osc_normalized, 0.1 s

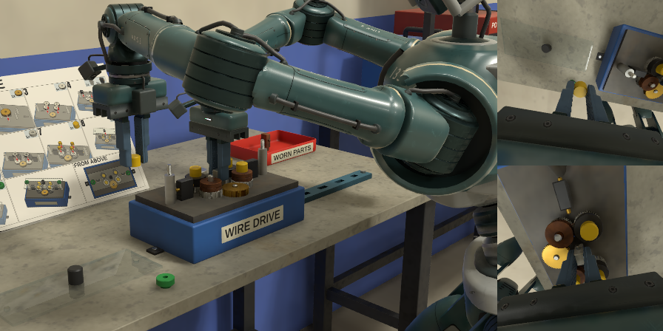R 445 9 111, 0 0 -100, 90 -44 0, 13. L 511 215 194, -1 1 -100, -44 -90 0, 21. Base. Camera -4 1191 514, 30 -91 -29, -95 -31 0

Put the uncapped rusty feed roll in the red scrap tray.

[0.000, 0.000, 0.000, 0.000, 0.000, 0.000, 0.51, 0.000, 0.000, 0.000, 0.000, 0.000, 0.000, 0.84, 0.000, 0.000, 0.000]
